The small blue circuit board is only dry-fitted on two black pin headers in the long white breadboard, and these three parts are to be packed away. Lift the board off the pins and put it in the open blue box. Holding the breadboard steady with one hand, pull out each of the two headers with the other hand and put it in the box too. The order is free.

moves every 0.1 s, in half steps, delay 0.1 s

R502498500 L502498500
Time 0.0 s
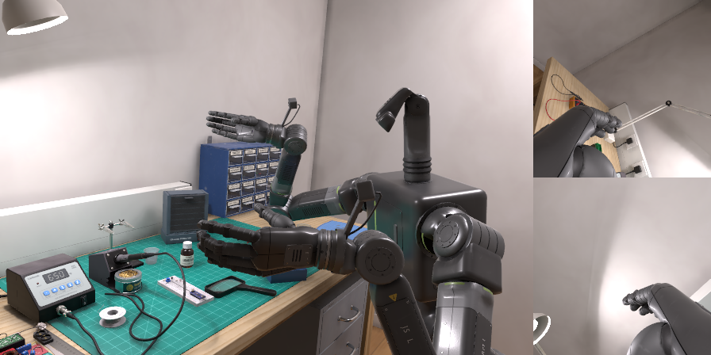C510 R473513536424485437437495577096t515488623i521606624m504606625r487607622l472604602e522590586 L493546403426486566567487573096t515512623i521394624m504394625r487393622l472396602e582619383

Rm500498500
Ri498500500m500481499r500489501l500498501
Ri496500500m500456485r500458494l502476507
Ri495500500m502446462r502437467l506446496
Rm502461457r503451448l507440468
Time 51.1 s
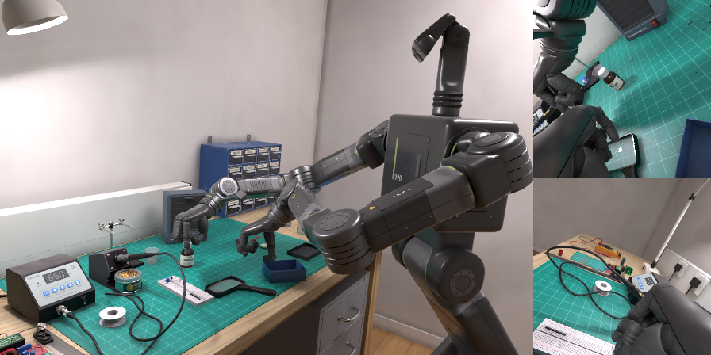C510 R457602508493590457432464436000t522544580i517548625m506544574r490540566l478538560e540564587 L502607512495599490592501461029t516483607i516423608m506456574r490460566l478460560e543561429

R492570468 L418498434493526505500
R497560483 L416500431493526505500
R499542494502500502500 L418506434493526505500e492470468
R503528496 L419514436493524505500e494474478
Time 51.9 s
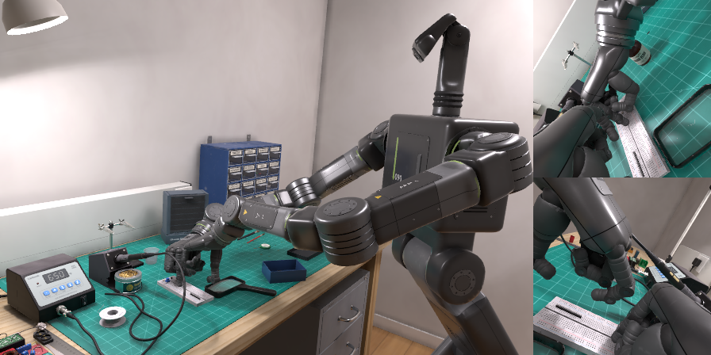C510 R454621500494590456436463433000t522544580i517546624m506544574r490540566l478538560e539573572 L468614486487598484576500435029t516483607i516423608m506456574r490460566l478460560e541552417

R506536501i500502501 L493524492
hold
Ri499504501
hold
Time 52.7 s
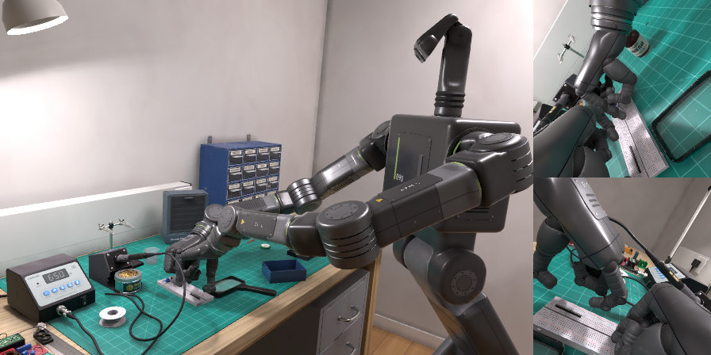C510 R454621500494589455436462433000t522544580i518546624m506544574r490540566l478538560e538574570 L467618485486598484576500435029t516483607i516423608m506456574r490460566l478460560e542555419

Ri499504501
L494500499
L496502499
Ri498507502
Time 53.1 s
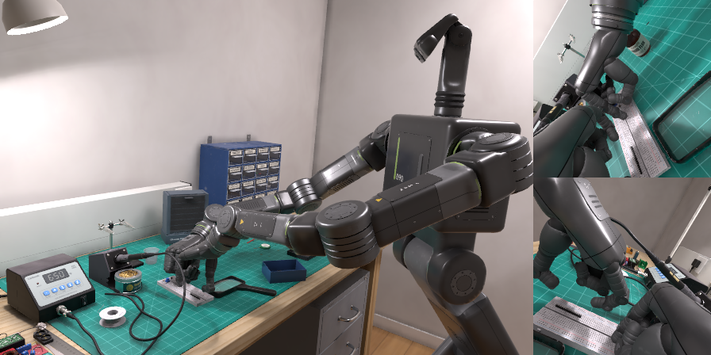C510 R454621500494589455436462433000t522544580i518546624m506544574r490540566l478538560e538574570 L466618485486598484576500435029t516483607i516423608m506456574r490460566l478460560e542555419

Ri498508502
hold
Ri498509503 L498508500
Ri499502501 L496520499
Ri499503501 L496530497
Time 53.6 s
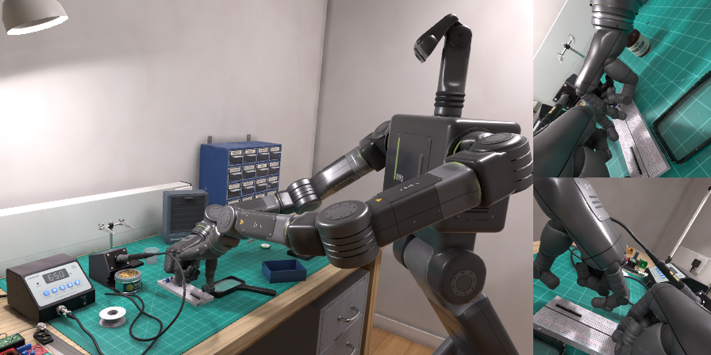C510 R454621500494589455436462433000t522544580i517548623m506544574r490540566l478538560e538574570 L466618485486598484576500435029t516483607i516423608m506456574r490460566l478460560e542555420

Ri499500500 L496530497
Ri499499500 L498524500
Ri500498500 L498518500
Ri500497500
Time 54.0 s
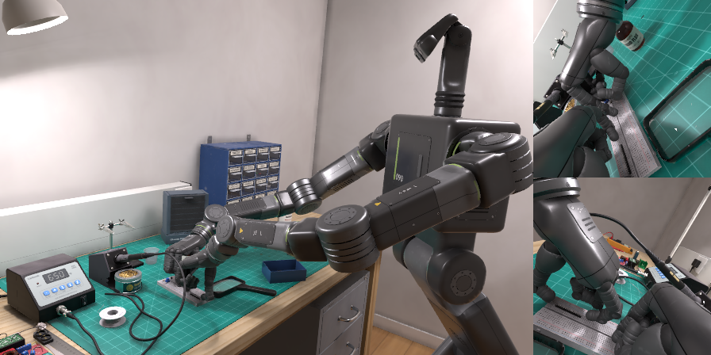C510 R454621500494589455436462433000t522544580i518546623m506544574r490540566l478538560e538574570 L466623485486598484576500435029t516483607i516423608m506456574r490460566l478460560e542557422

Ri500499500 L498506498
Ri500497499
Li499500501
hold
Ri500497498 Lt500497500i500502501
Lt501491500i501508501
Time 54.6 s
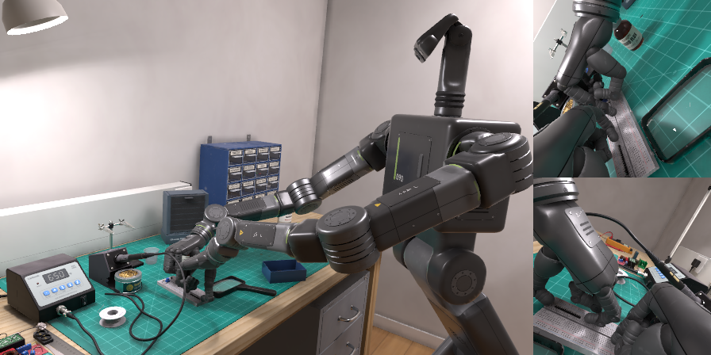C510 R453621500494589455436462433000t522544580i518544623m506544574r490540566l478538560e538573570 L466624485486598484576500435028t516483607i516423607m506456574r490460566l478460560e543558422

L499506496t501490500i501507500
Ri500498499 Lt501492497i502509497m500500499r500500499l501500499
L499506496t501484494i502514493m500500497r500500497l501500497
Lt502478491i504519490
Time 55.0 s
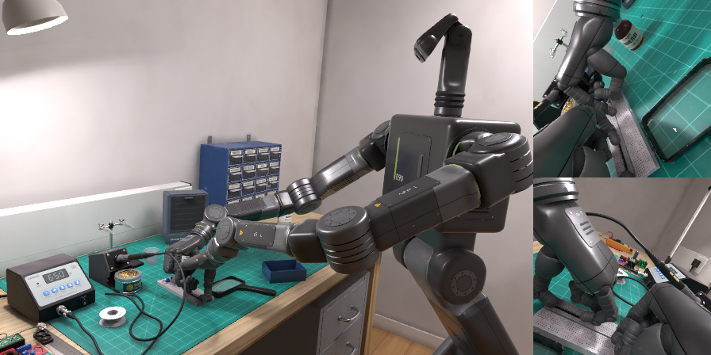C510 R453621500494589455436462433000t522544580i518545623m506544574r490540566l478538560e538573570 L466624485486598484576500435019t517477607i517429607m506456574r490460566l479461559e543558422

Ri500496499 Lm500500497r500500497l500500497
Lt502475490i504522490m500500497r500500497
Ri501494497 Li503522489m500500497l501500498
Ri502492496 Lm500500497r500500497l501499498
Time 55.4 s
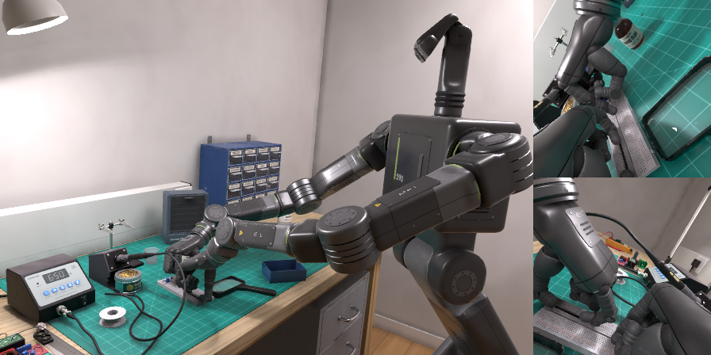C510 R453621500494589455436462433000t522544580i518544623m506544574r490540566l478538560e538573570 L466624485486598484576500435019t518477607i518429607m506456570r490460562l479460556e543558422

hold
Ri500490496 Lm500500497r500499497l500500498
Ri499488494
Ri499489494 L496504499m500500497r500499498l500500498
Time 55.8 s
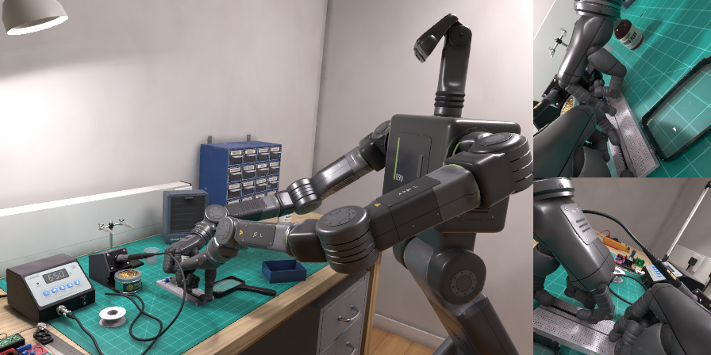C510 R453622500492589455435462435000t522544580i522545624m506544574r490540566l478538560e539574570 L466624485486598484576500435019t518477607i517429607m506456567r490460559l479460554e543558422

Ri500491495 L496502497
Ri502490495 L496500497
Lm500499499r499499499l500499499
Ri502490495 L498498498
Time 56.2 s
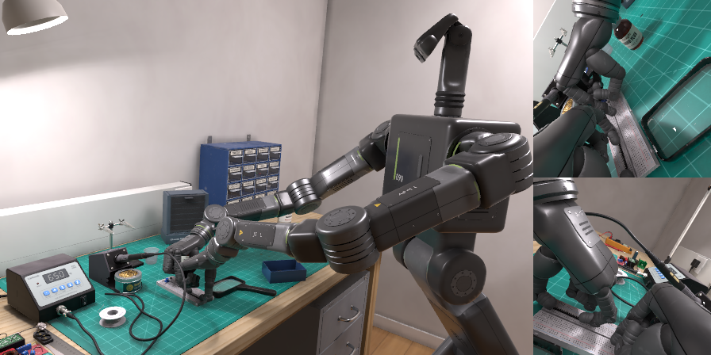C510 R453621499493589455436462434000t522544580i518543623m506544574r490540566l478538560e538573570 L466624485487598484576500435019t518477607i517429607m506456563r490459557l479460552e543558422

hold
L496496497
hold
hold
L498494500
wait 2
L496492499
hold
L498490500
hold
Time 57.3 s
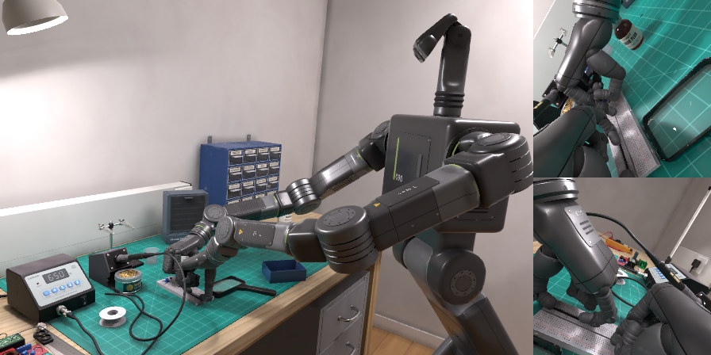C510 R453621499494589455436462433000t522544580i518543622m506544574r490540566l478538560e538573570 L466624485487598484576499435019t518477608i517429608m506455563r490458556l478459551e542557422

L498488500
L498496498
L498494498
L500494500
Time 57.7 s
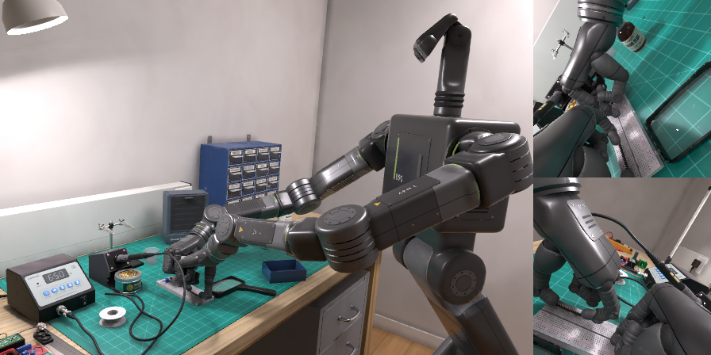C510 R453621499494589455436462433000t522544580i518543622m506544574r490540566l478538560e538573570 L466622485486598484576500435019t517477608i517429608m506455563r490458556l478459551e542557421

Ri502491496 L502490500
L502488500
L500482500
Ri502493496 L500480502
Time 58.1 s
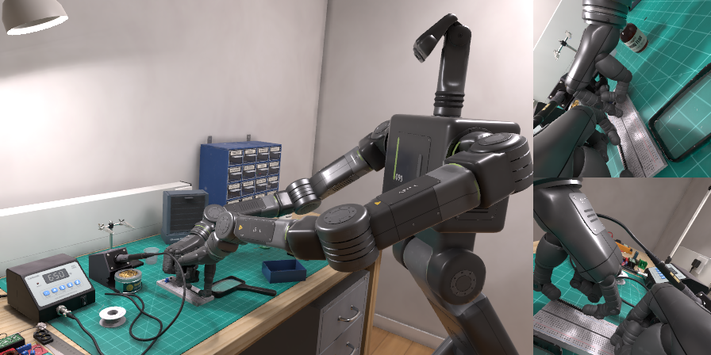C510 R453621499494589455436462433000t521544580i518542623m506544574r490540566l478538560e538573570 L466621485486598484576500435019t516477608i517429608m506455563r490458556l478459551e542556420

L500486500
Ri501494497
Ri501494497
hold
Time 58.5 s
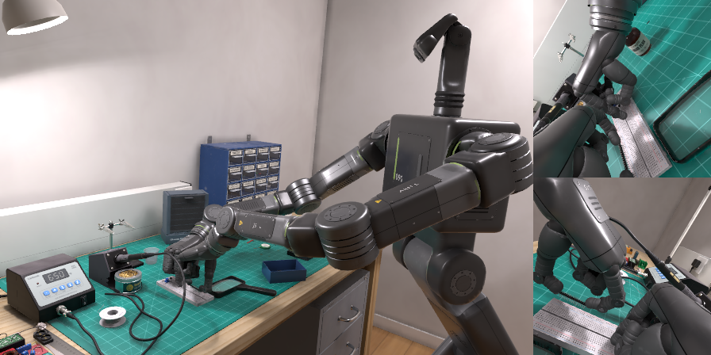C510 R453621499494589455436462433000t522544580i518543623m506544574r490540566l478538560e538573570 L466618485486598484576500435019t516477608i517429608m506455563r490458556l478459551e542555420

hold
hold
Ri501493497
L500498502
Ri502492496
L500500500
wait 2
R511508506 L516482512e498490491
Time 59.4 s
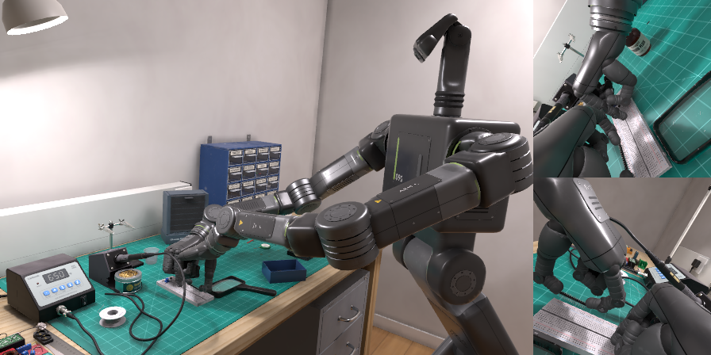C510 R453621499494589455436462433000t522544580i518543622m506544574r490540566l478538560e538573570 L466618485486598484576500435019t516477608i517429608m506455563r490458556l478459551e542555420

R511486506 L533464525500498500500e497486487
R509472504i502492496 L553454542502492498500e498490491
R504462501 L571458552505484497500e502502500
R504446501i498507504 L582464558507478497500e503512513
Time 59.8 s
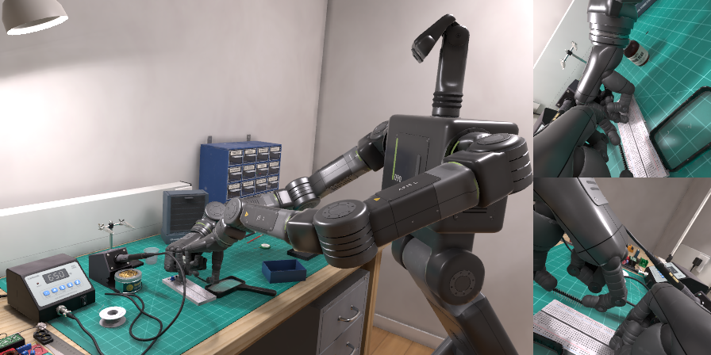C510 R454619500495590457436464432000t522544580i519536619m506544574r490540566l478538560e538572573 L471613489487598484578500437019t516477608i517429608m506455563r490458556l478459551e541553418

R505430505i498510505 L585476561507476497500e503518523
R509410514500506500500i498508504 L587484563507476495500e503522533
R514408532500512500500 L586490565507476495500e504524542
R522428560500514500500i500502501 L586494565507476495500e506528548
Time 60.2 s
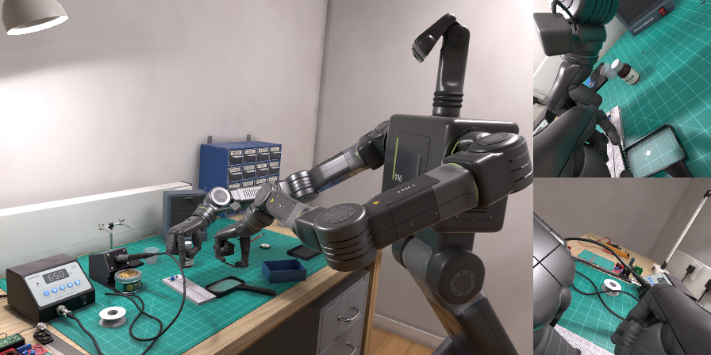C510 R455606502494590457435464433000t522544580i518546624m506544574r490540566l478538560e538567580 L488608502491599487587501450019t516477608i517429608m506455563r490458556l478459551e542557422

R530454580500514500500 L588498566507476497500e509530555
R530478582500512500500 L589502564507476497500e512532560
R525490565498508500500 L585506563507478495500e513530564
R515498536 L582510558507480495500
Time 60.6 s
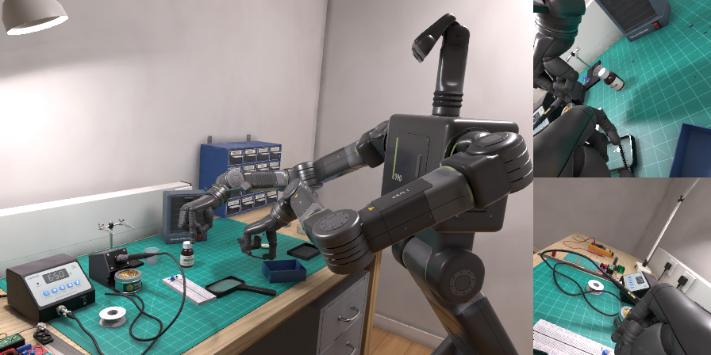C510 R459596514490590458429464440000t522544580i518547624m506544574r490540566l478538560e544561596 L503607514495599491593501464019t516477608i517429608m506455563r490458556l478459551e544563432

R506498509500502498500 L575516553505482497500
L561524541
L541528529
L522520513500500500500
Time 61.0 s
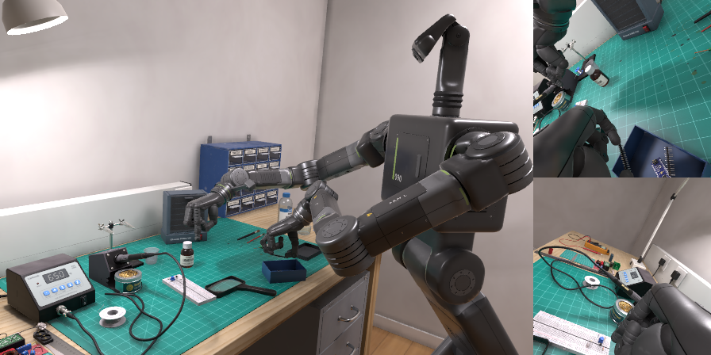C510 R461596521489590458427464442000t522544580i518547624m506544574r490540566l478538560e547560599 L521611527499600494597500477019t516477608i517429608m506455563r490458556l478459551e548569444

hold
hold
hold
hold
hold
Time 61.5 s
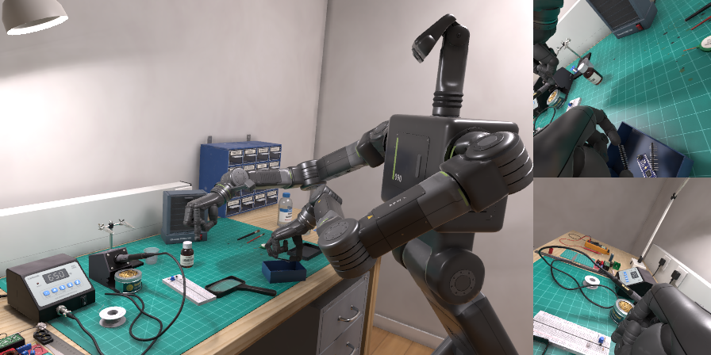C510 R461596521490590458427464442000t522544580i518547624m506544574r490540566l478538560e547560599 L523613529499600494597500477019t516477608i517429608m506455563r490458556l478459551e549571446

L504496499t503475487r500499499
hold
R502498498
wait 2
L502512498
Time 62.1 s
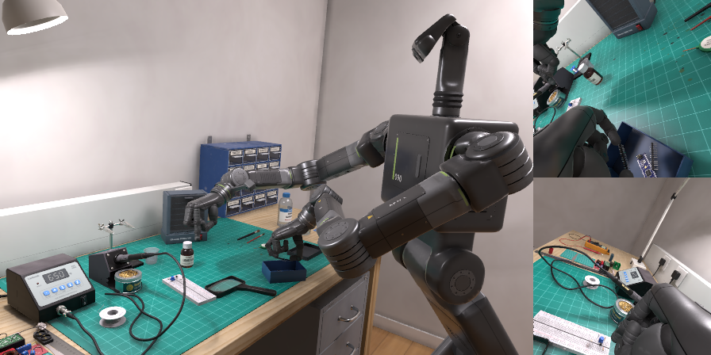C510 R461596521490590458427464442000t522544580i518547624m506544574r490540566l478538560e547560599 L523613529499600494597500477019t517476608i517429608m506455563r490457556l478459551e549571446

L500526498
L500538498
L500542498
L502534498e520524502
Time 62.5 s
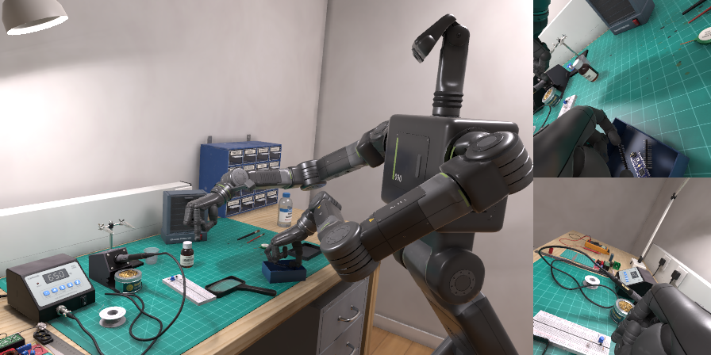C510 R461596521490590458427464442000t522544580i518547624m506544574r490540566l478538560e547560599 L523619529499600494597500477019t517476608i517429608m506455563r490457556l478459551e551572446

L503526496t502481492i503518492e522524503
Lt501493498i501507498
Lt500501500i500499501
L503510496t500501500i500498501
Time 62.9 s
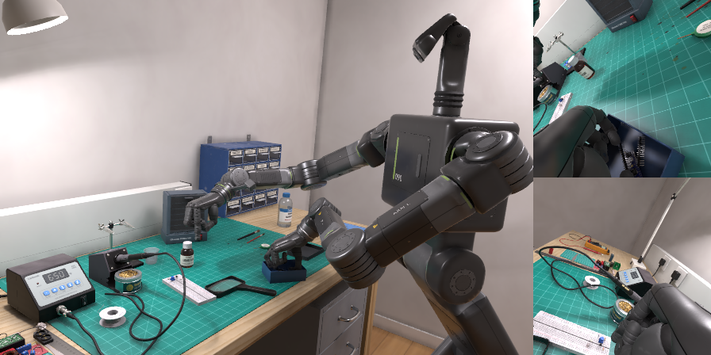C510 R461596521489590458427464442000t522544580i518547624m506544574r490540566l478538560e547560599 L523623529498600495597500477017t517476607i517431607m506455563r490457556l478459551e554576446

Lt499507500i499493501m500501504r500501502l500501502
Lm500501506r500502506l500502505
Lm500500506r500501504
Lm500500506r500502504
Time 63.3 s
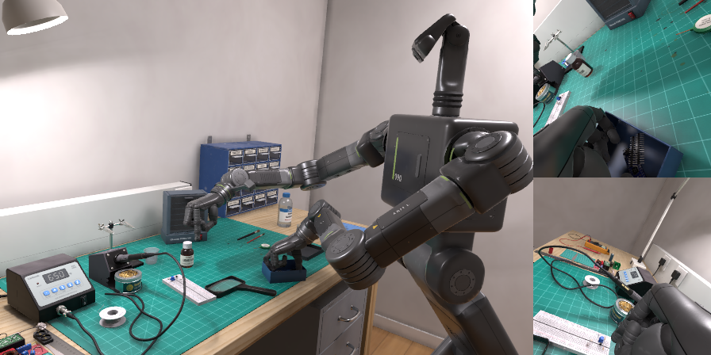C510 R461596521490590458427464442000t522544580i518547624m506544574r490540566l478538560e547560599 L523624529499600494597500477024t516480607i517426608m506456568r490459560l478460554e554576446

Lm500500505r500501505l501500502
Lm500500504
Ll501500502
Lr500500502l500500502
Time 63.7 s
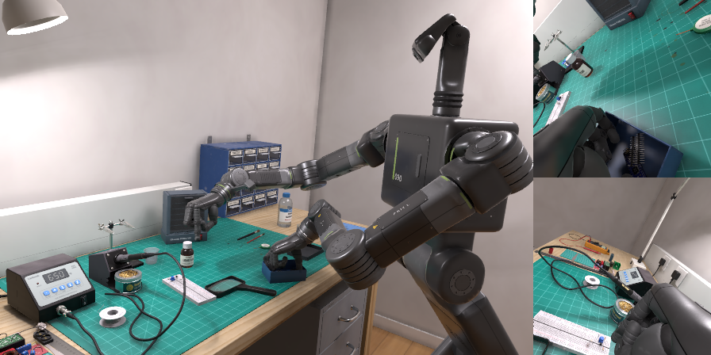C510 R461596521490590458427464442000t522544580i518547624m506544574r490540566l478538560e547560599 L523624529499600494597500477025t516481607i517425608m506456574r490460565l479461558e554576446

hold
Ll500500502
L502486498
L502464498
L502438498t499506502i498494502
L502416500500500502500t499511510i498489511
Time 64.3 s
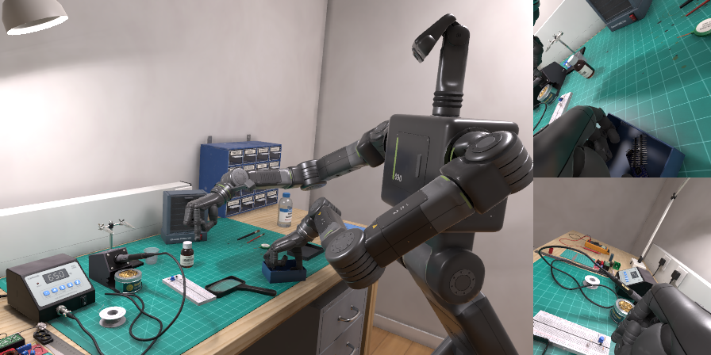C510 R461596521490590458427464442000t522544580i518547624m506544574r490540566l478538560e547560599 L523621528499600494597500477025t516481607i517425608m506456574r490460566l478461560e554575446

L501410486498504510500t499513515i499486517
L498414461495512522500t500514514i500489513e470466467
L494428431492514527500t502511507i501494505e470466437
L490442412491516531500i501496501e477466417
